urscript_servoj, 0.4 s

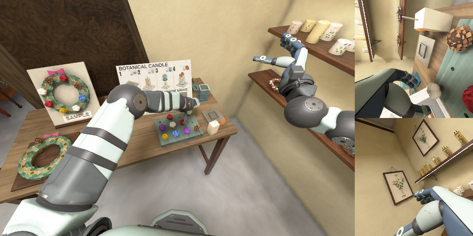R joints 143 64 44 131 -8 58 -7, 554 -208 497, 80 60 0, 55 -74 38, 81, tips 13 -10 103, 18 89 104, 3 90 105, -11 90 102. L joints 106 -8 27 64 11 7 -70, 683 -2 99, 50 30 -81, -51 86 1, 50, tips 12 -8 104, 20 -70 106, 5 -70 105, -9 -34 55. Torso joints 767. Base. Camera 131 6 675, 63 7 -77, 11 -99 0
servoj([2.4913, 1.1255, 0.7730, 2.2812, -0.1386, 1.0203, -0.1189]) # right
rq_move(0) # right
set_thumb([0.013, -0.010, 0.103]) # right
set_index([0.018, 0.089, 0.104]) # right
set_middle([0.003, 0.090, 0.105]) # right
set_ring([-0.011, 0.090, 0.102]) # right
servoj([1.8548, -0.1476, 0.4645, 1.1238, 0.1919, 0.1241, -1.2224]) # left
rq_move(96) # left
set_thumb([0.012, -0.008, 0.104]) # left
set_index([0.020, -0.070, 0.106]) # left
set_middle([0.005, -0.070, 0.105]) # left
set_ring([-0.009, -0.034, 0.055]) # left
set_torso([0.767])
set_base([0.000, 0.000, 0.0000])

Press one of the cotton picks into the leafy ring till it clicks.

servoj([2.4912, 1.1264, 0.7724, 2.2808, -0.1407, 1.0192, -0.1207]) # right
servoj([1.8457, -0.1516, 0.4623, 1.1143, 0.1902, 0.1277, -1.2227]) # left
rq_move(95) # left
set_index([0.020, -0.071, 0.106]) # left
set_ring([-0.009, -0.033, 0.056]) # left
set_base([0.000, 0.000, 0.0001])
